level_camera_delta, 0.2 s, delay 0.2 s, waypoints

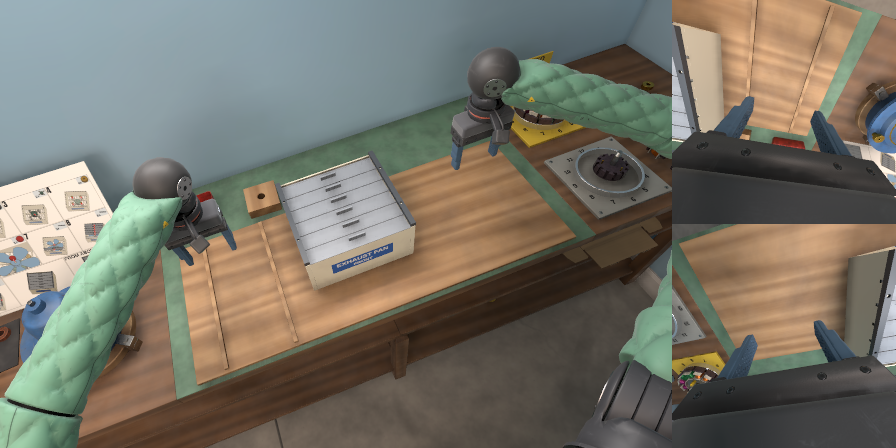R 229 668 635, 0 100 1, -94 1 -34, 80. L -334 668 431, 0 100 0, -94 0 -34, 80. Base. Camera 879, -9 81 58, 99 11 0

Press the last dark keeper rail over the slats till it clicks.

done
